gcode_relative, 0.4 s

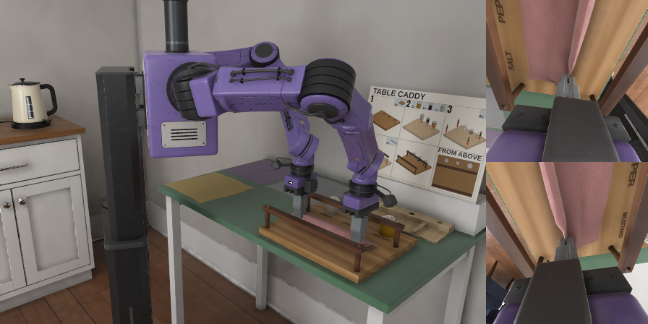R 480 -268 65, 1 0 -100, 89 46 0, 2. L 386 -91 64, 1 0 -100, -88 -47 -1, 2. Base. Camera -52 -1147 567, 23 93 -29, 97 -24 1

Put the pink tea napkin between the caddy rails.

T1 G91 G1 X-14.7 Y-8.4 Z-12.4 A0.0 B0.0 C0.0 S3.1
T2 G91 G1 X-14.8 Y-7.7 Z-12.0 A0.0 B0.0 C0.0 S3.1
